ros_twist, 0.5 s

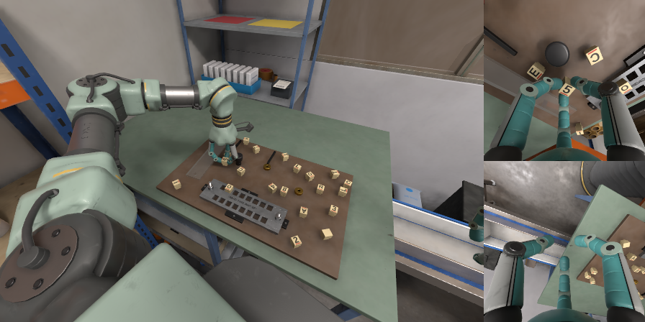R 474 -212 1083, 0 0 -100, -5 100 0, 38, tips 0 -27 147, 23 14 147, -23 14 147. L 456 415 965, 0 0 -100, -11 -99 0, 18, tips 0 20 146, 11 -6 146, -16 -11 147. Base. Head 38 43. Camera 91 53 1434, 57 45 -69, 62 -79 0

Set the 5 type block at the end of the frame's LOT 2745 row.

right_twist: {linear: {x: 0.000, y: 0.000, z: 0.000}, angular: {x: 0.00, y: 0.00, z: 0.00}}
right_gripper: {position: 0.038}
right_thumb: {thumb_x: 0.000, thumb_y: 0.000, thumb_z: 0.000}
right_index: {index_x: 0.000, index_y: 0.000, index_z: 0.000}
right_middle: {middle_x: 0.000, middle_y: 0.000, middle_z: 0.000}
left_twist: {linear: {x: -0.083, y: -0.188, z: 0.045}, angular: {x: -0.03, y: 0.02, z: 1.10}}
left_gripper: {position: 0.004}
left_thumb: {thumb_x: 0.000, thumb_y: 0.000, thumb_z: 0.000}
left_index: {index_x: 0.000, index_y: 0.000, index_z: 0.000}
left_middle: {middle_x: 0.000, middle_y: 0.000, middle_z: 0.000}
cmd_vel: {linear: {x: 0.000, y: 0.000}, angular: {z: 0.000}}
head: {pan: 0.00, tilt: 0.00}
